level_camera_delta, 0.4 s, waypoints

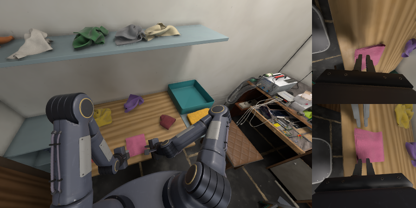R -59 746 295, -56 77 31, -24 -51 82, 12. L -184 745 263, 12 83 54, -24 -51 83, 12. Base. Camera 1573, 0 73 68, 100 0 0

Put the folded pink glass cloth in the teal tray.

R498460517479505479513 L459449500479517501514 B500500500
